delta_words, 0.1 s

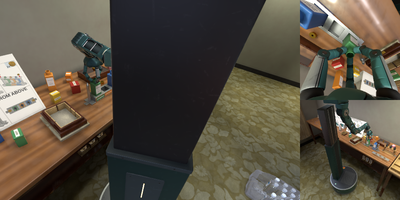R -256 501 796, -1 100 -1, -38 -1 -92, 22, tips 0 -18 152, 17 10 152, -17 10 152. Base. Camera 634, 7 61 79, 99 -12 0

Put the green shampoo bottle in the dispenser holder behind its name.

R right 0 open 10t500493500i506503500m494503500 B500500500
